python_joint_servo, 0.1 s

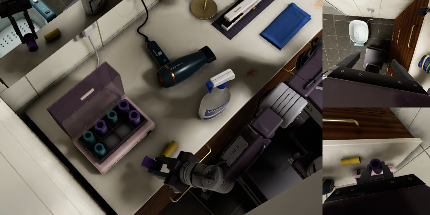R joints -11 68 55 -54 55 -72, 647 -252 58, 34 -61 -71, 90 44 4, 35. L joints -24 15 99 0 65 24, 383 47 214, 0 0 -100, 0 -100 0, 110. Torso joints 666. Camera 803 -13 1232, -22 -31 -92, -82 58 0
right.servo_j([-0.190, 1.195, 0.961, -0.950, 0.958, -1.254])
right.gripper.move(0.035)
left.servo_j([-0.414, 0.270, 1.730, -0.001, 1.143, 0.415])
left.gripper.move(0.110)
torso.move(0.666)

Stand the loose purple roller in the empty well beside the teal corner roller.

right.servo_j([-0.164, 1.143, 0.956, -0.897, 0.967, -1.192])
right.gripper.move(0.031)
